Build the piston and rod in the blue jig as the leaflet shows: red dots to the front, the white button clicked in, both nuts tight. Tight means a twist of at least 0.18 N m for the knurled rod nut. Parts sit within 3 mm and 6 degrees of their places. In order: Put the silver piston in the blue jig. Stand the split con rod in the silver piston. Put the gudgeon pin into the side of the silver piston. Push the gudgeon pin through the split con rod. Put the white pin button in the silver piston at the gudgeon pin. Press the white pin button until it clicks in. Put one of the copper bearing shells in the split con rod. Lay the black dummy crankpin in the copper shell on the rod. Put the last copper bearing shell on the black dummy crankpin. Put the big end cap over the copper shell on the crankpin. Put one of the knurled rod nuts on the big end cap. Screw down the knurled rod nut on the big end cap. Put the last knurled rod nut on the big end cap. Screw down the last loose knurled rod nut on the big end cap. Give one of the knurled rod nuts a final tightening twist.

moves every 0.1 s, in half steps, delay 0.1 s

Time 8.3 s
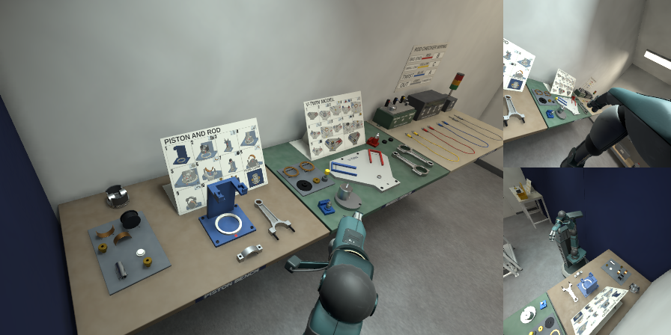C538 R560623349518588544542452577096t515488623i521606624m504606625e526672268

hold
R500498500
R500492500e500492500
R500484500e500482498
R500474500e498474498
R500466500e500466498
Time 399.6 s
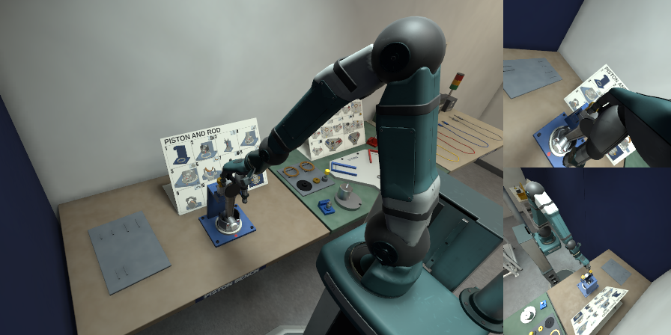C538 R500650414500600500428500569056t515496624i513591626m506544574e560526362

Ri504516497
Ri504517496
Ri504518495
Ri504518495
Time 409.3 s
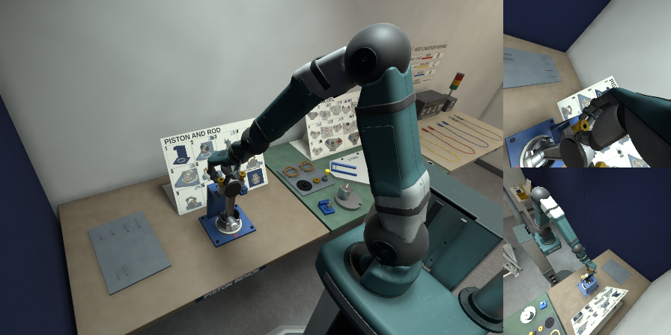C538 R490650426508599513416500554017t514531624i524562625m507563625e553530368

R504498504487524509500
R504498504485528511500
R504498504487526511500
R504498504491518507500t509532486
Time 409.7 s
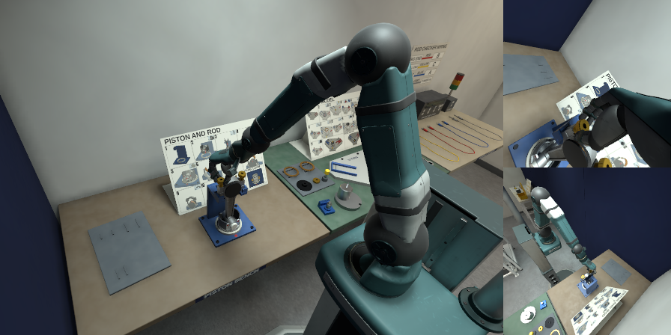C538 R490650426503600503425500566017t514531624i524562625m507563624e553530369

R502498502
hold
hold
hold
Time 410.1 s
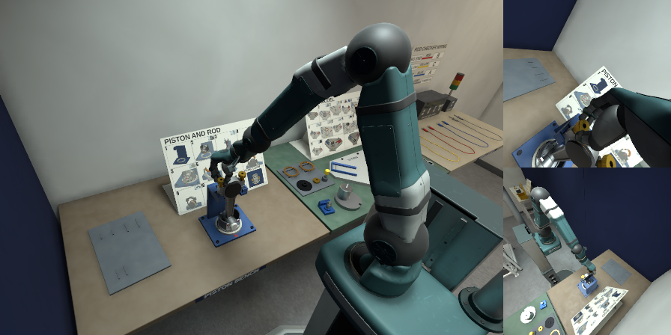C538 R490650426501600501428500569017t514531624i524562625m507563624e553530369

R502498502493514507500
R504498504489524511500t511532486i497485494
R504498504491518509500
hold
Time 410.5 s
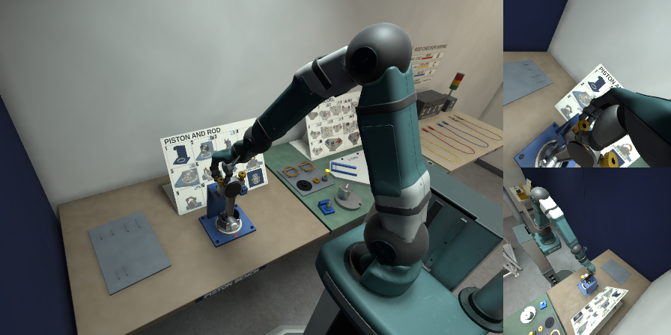C538 R491650426496600496435500576017t514531624i524562625m507563624e554530369

hold
R504498502495512508500
R504498502491522511500
R504498502493516509500
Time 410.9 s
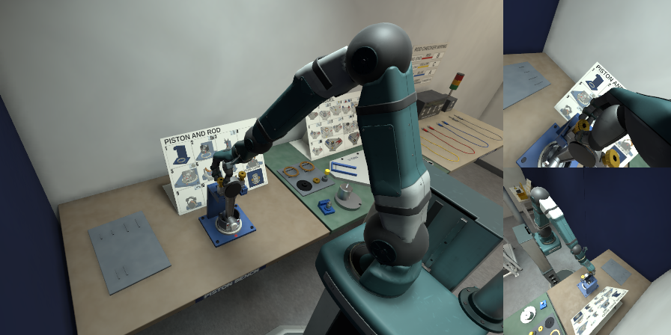C538 R491650426492599494440500580017t514531624i525562625m507563624e554530369

hold
hold
Rt510525491i497489496m498488496
Rt503509498i499496499m499496499
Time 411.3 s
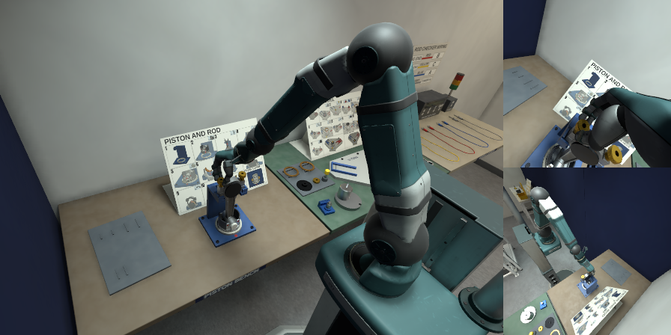C538 R491650426489599493443500582017t514531624i524562625m507563624e554530369

Rt500499500i500501500m500501500
Rt500497500i500503500m501503500
Rt501496500i500505500m501505500
Rt501489500i500512500m500512500
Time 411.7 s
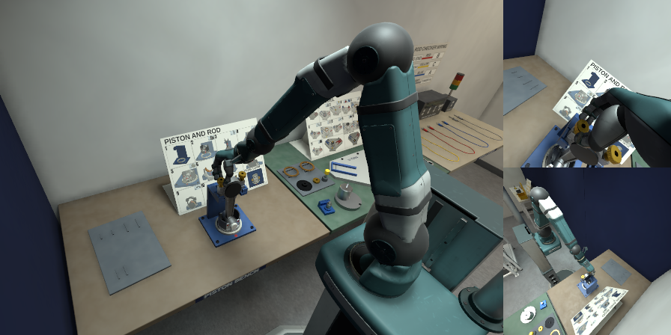C538 R491650426489599493444500583025t513527624i525566625m507566625e554530369

Rt501490500i500508500m500508500
Rt501495500m499504500
hold
Ri499500500
R500496500
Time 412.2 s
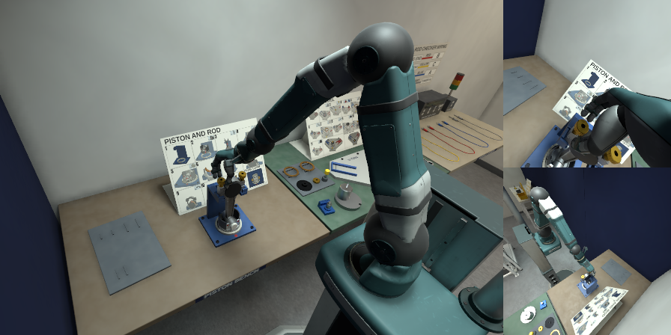C538 R491650426489599493444500583041t515519624i524574625m506574625e554530369

R502472500
R506448502502498498500
R517448509509488493500
R527462518515478485500
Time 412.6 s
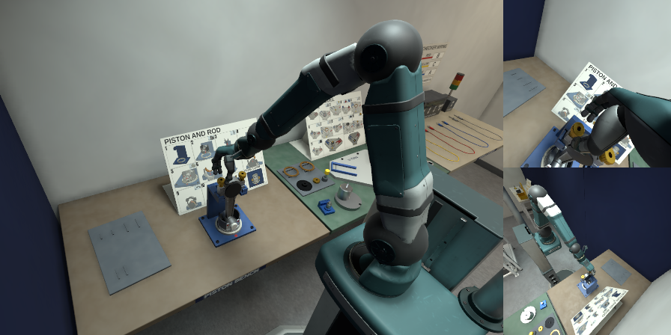C538 R492643427490599494443499582040t515519624i524574625m506574625e559527365

R528478520519474483500
R525486516519472483500
R523490512519472483500
R523494510519474483500
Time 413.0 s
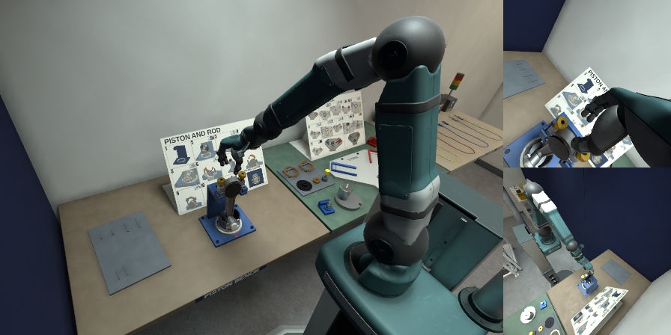C538 R498639431502600507428497569040t515519624i524574625m506574625e562525362

R523500512519474483500
R525504512520474482500
R529506514520476482500
R529510514517478483500
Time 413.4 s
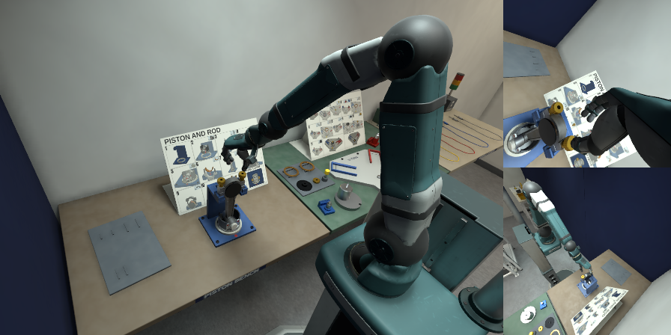C538 R503639434511597523415498553040t515519624i524574625m506574625e564525362

R521524512511486489500
R512538505504494494500
R504530502
hold
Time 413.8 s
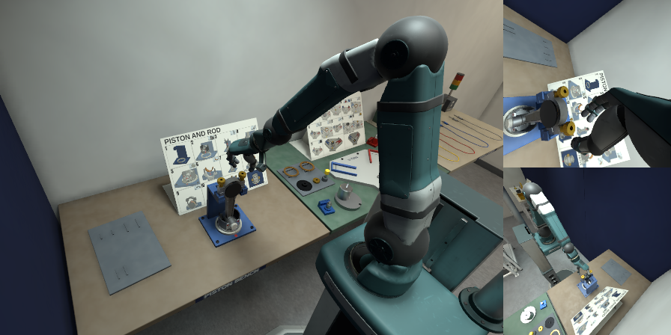C538 R507644436516594530411500545040t515519624i524574625m506574625e562526366

hold
hold
R500514500
R498528500
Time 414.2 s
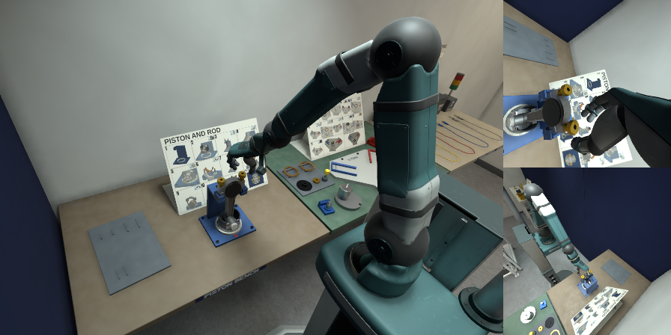C538 R507645436516594530411500546040t515519624i524574625m506574625e561527366

R498530498
R500522498
R500512498
hold
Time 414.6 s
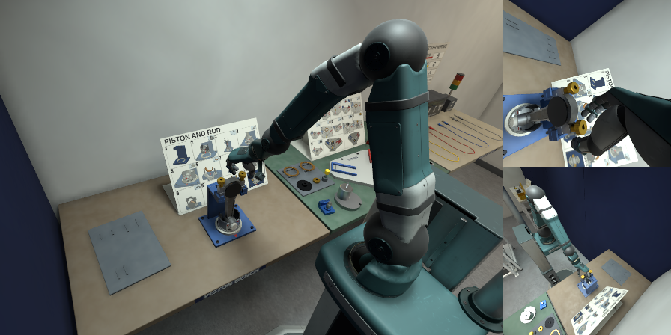C538 R507650436516594530411500546040t515519624i524574625m506574625e558528369

hold
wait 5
Rt500506500i500495500m500496500
hold
Rt500505500i500495500m500496501
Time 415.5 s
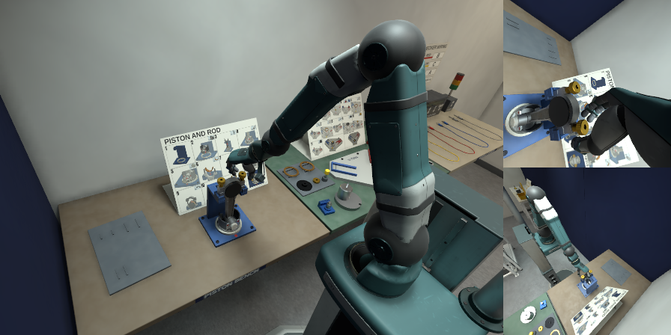C538 R507650436516594530411500545035t515522625i524571625m506572625e558528369

Rt500505500i500495500m500496501
Rt500504500i500495500m500495500
Rt500505500i500495500m500494500
Rt500505500i500495500m500494500
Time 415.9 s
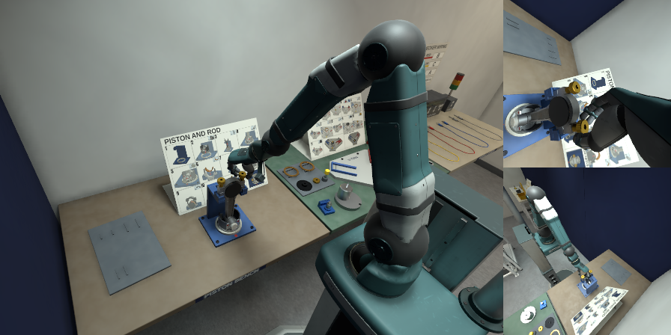C538 R507650436516594530411500545024t515527625i524565625m506566625e558528369

Rt500499500i500499500m500495500
Rt500506498i500497499m500497498
R500502498t502519494i499491497m500492496
R500502500498504502500t503530489i498486495m499487494
R500500502492514505500t504532487i497485494m499485493
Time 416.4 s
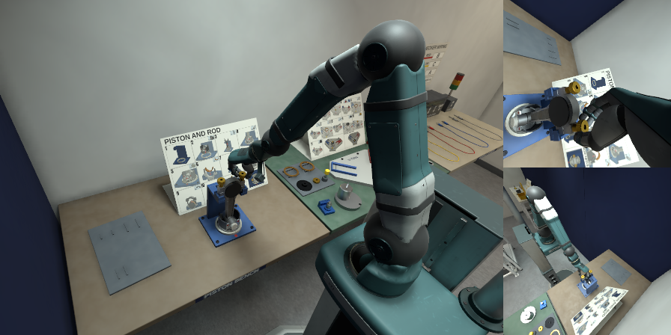C538 R507651436515594530411500546018t515530624i524563625m507563625e558528369

R500498502485520509500i497485495
R500498504485524509500
R502498504485524511500
R502498504485524511500
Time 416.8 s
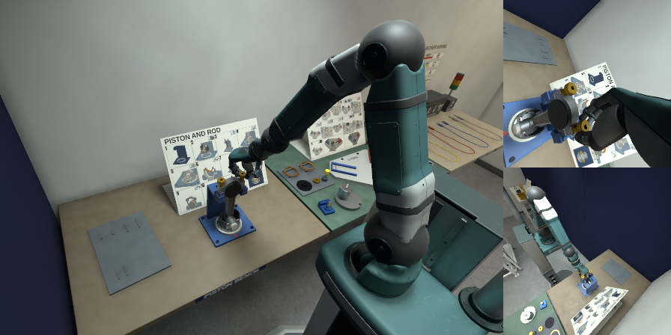C538 R507651436513597518419500558017t513530624i524562625m506562625e559529370

R502500504489518509500
R502500502496510504500
Rt507532487
hold
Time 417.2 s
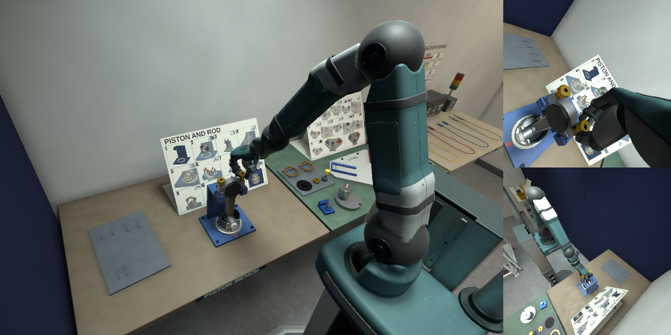C538 R507651436510599511425500566017t512530624i524562625m506563625e559529370

R500500502500500500500
R502500502498506504500
R502498502491518507500t508532487
R502498504487526513500
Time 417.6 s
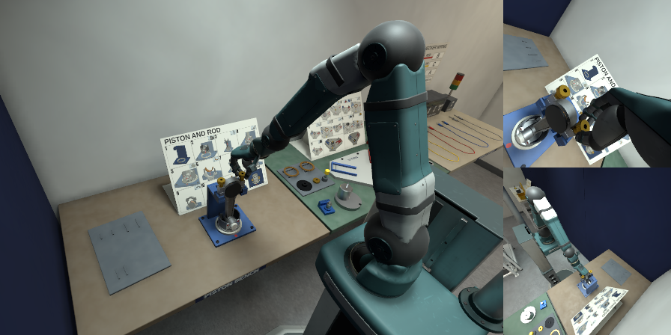C538 R507651436508599508429500570017t513531624i524562625m506563625e559529370

R504500504487528513500
R504500502491522511500
R502500502t509532486
hold
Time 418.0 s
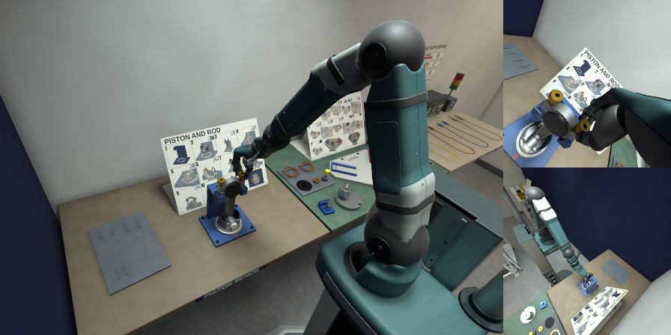C538 R507651436501600501440500580017t512531624i524561625m506563625e559529371

hold
R502500502496510506500
R504500502491520511500
R504500502491524513500t510531486i497485494
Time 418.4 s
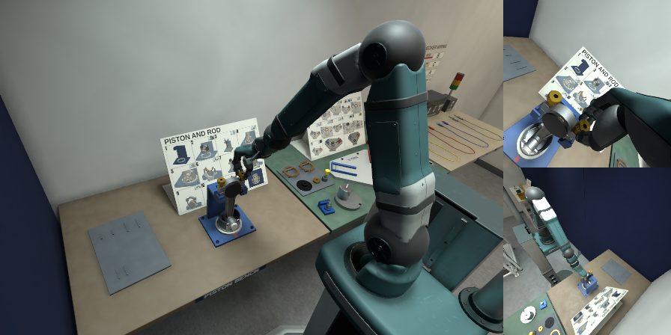C538 R507651436497600498445500584017t512531624i524562625m506563625e559529371

R504500502493522513500
R502500502495514508500
R502500502498506504500
hold
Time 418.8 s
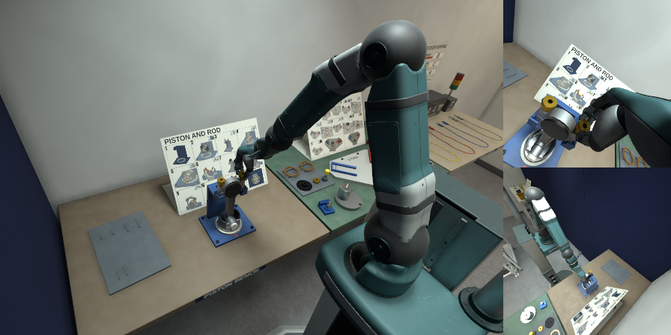C538 R507651436491599495454500589017t512531624i524562625m506563625e560529371

Rt511531487
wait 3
R502500502
Rt512532487
hold
hold
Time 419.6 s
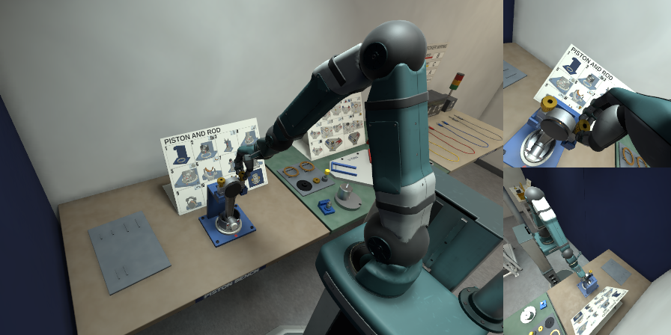C538 R507651436491599495454500589017t513531624i524562625m506563625e560529371

R504500502498510506500
R504500502495520512500
R506500502493522515500
R506500502493522513500
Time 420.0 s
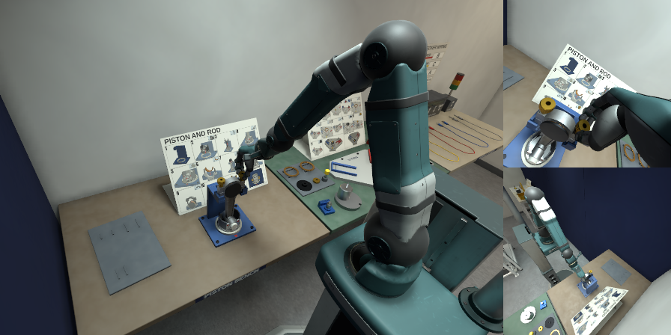C538 R507651436485599494461500592017t514530624i524562625m506563625e560529371

R504500502495514510500
hold
Rt513532486i497484494m499485494
hold
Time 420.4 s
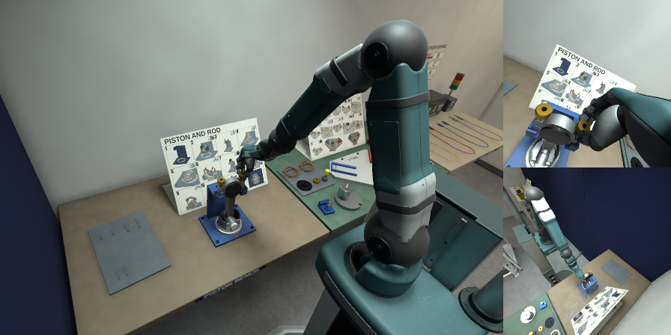C538 R507651436479598493468500595017t513530624i524562625m506563625e560529371

R504500502500504502500
R504500502497512508500
R506502502495518514500
R504502502497514510500
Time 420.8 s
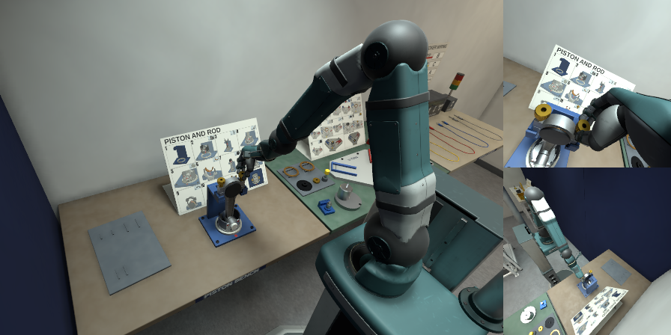C538 R507651436476597493472500596017t514530624i524562625m506563625e560529371

hold
R504500500t504531486i498484493
Rt496524490m499485494
Rt490510496i499489496m500487494
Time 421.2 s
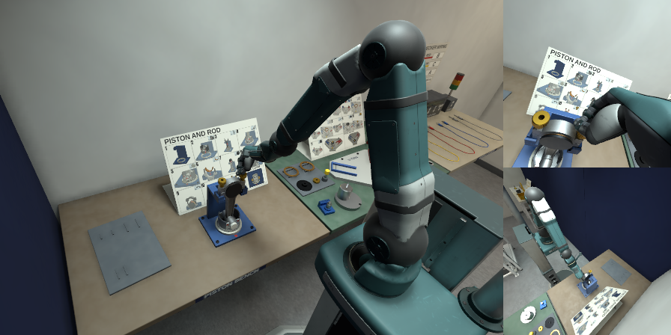C538 R507651437472596494476499597000t529551617i523556623m506559624e560529371

Rt493509497m500488495
Rt492499501i499497499m500495498
Rt490478506i501512501m500510500
Rt490470507i502520501m500517501
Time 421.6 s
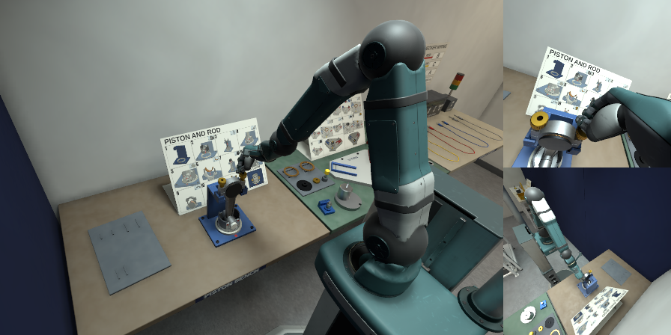C538 R507651437472596494477499597000t529551617i523557624m506559624e560529372

Rt489467507i501516501m500516501
R509504491t487460505i500512500m500513501
Rt485464501m500506500
R498502502500500500500t492488500
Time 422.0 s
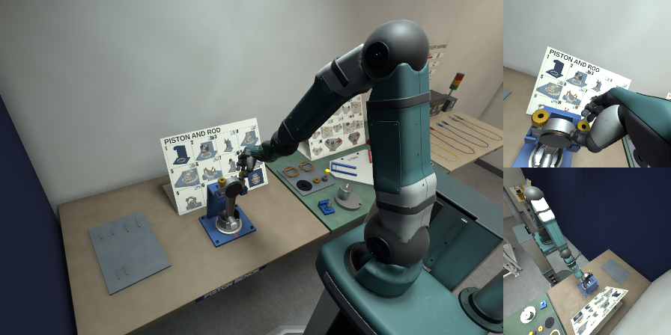C538 R508650436472596494477500597048t518514624i524577625m506578625e561529371

R498496500t498503500m500501500
R500480498t501509501
R502460496t502507500
R509442487
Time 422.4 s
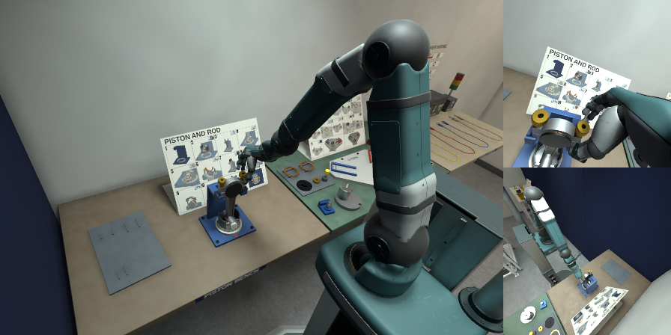C538 R508648436472596493477500597053t514512624i524579625m506579625e563527368

R516434475
R519440469
R516454473
R509474485
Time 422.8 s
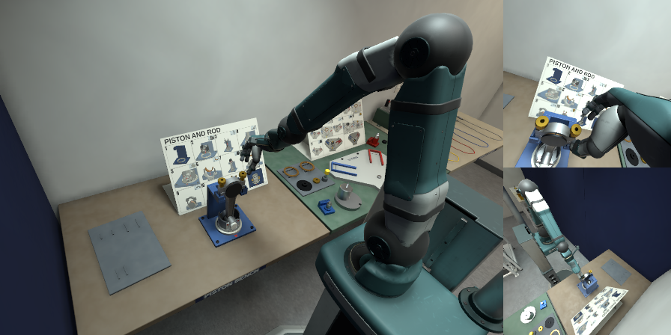C538 R511635431472596494477499597050t515514624i524579625m506580625e571522356

hold
hold
hold
hold
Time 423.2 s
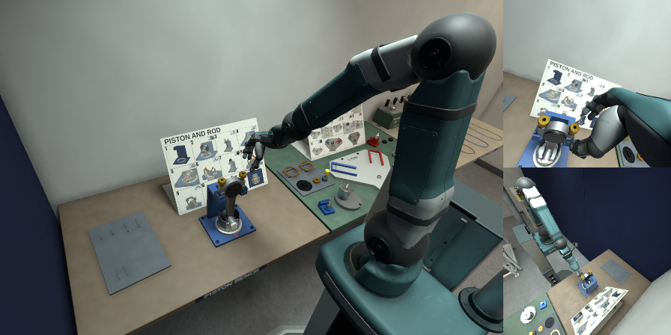C538 R512633430472596493477500597050t515514624i524579625m506580625e572522354

hold
R498498498
hold
hold
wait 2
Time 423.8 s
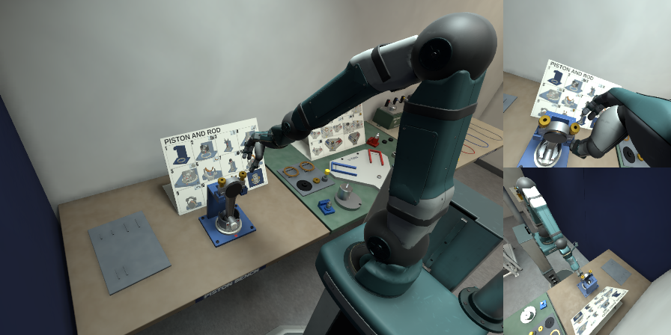C538 R512633430472596493477500597050t515514624i524579625m506580625e572522354

hold
hold
hold
hold
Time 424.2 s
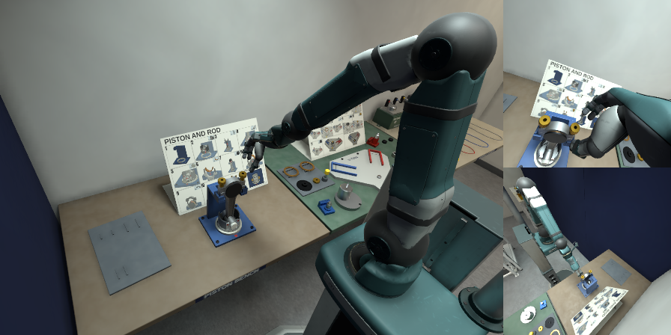C538 R512633430472596493477500597050t515514624i524579625m506580625e572522354

hold
hold
hold
hold
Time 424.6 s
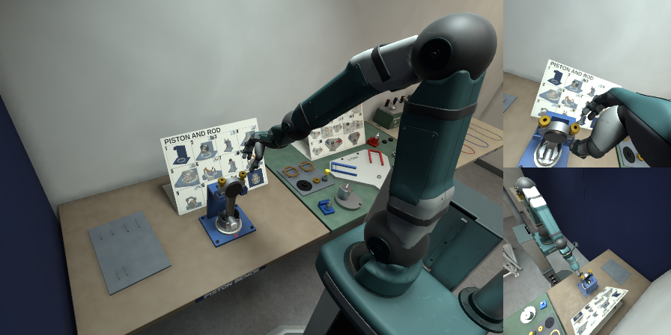C538 R512633430472596493477500597050t515514624i524579625m506580625e572522354

done
